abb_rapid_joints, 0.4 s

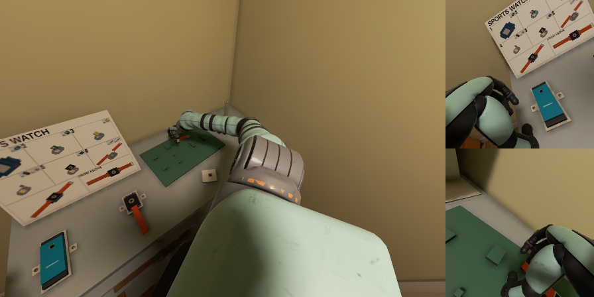R joints 15 63 -18 75 76 -45 39, 500 -515 858, 9 24 -97, 93 -38 0, 20, tips 14 17 91, 14 62 91, 5 37 62. L joints 42 56 -43 117 71 -73 71, 467 145 973, -7 -23 -97, -96 28 0, 22, tips 13 -15 91, 13 -63 92, 5 -37 62. Torso joints 311. Base. Head -67 46. Camera 55 -75 1440, 23 -64 -74, -92 -39 6
T_ROB_R: MoveAbsJ [15.5,63.2,-18.4,75.0,75.7,-45.3,39.1], vmax, fine, tool0;
T_ROB_R: g_MoveTo 19.7;
T_ROB_R: Set_thumb [13.6,17.1,90.5];
T_ROB_R: Set_index [13.9,61.9,91.4];
T_ROB_R: Set_middle [5.3,36.8,62.1];
T_ROB_L: MoveAbsJ [42.1,56.2,-43.3,116.8,70.7,-73.2,70.9], vmax, fine, tool0;
T_ROB_L: g_MoveTo 22.3;
T_ROB_L: Set_thumb [13.1,-15.3,90.5];
T_ROB_L: Set_index [13.4,-63.4,91.6];
T_ROB_L: Set_middle [5.1,-36.9,62.1];
Set_torso [311.3];
Set_base [0.0,0.0,0.0];
Set_head [-67.0,46.1];

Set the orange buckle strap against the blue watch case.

T_ROB_R: MoveAbsJ [20.9,57.8,-18.8,59.2,67.9,-41.8,44.5], vmax, fine, tool0;
T_ROB_R: g_MoveTo 19.6;
T_ROB_R: Set_thumb [13.7,16.4,90.3];
T_ROB_R: Set_index [14.1,62.2,91.8];
T_ROB_R: Set_middle [5.3,36.8,62.2];
T_ROB_L: g_MoveTo 22.6;
T_ROB_L: Set_thumb [13.2,-14.6,90.4];
T_ROB_L: Set_index [13.3,-63.5,91.5];
T_ROB_L: Set_middle [5.2,-36.9,62.3];
Set_base [-0.1,0.0,0.0];
Set_head [-66.8,46.0];
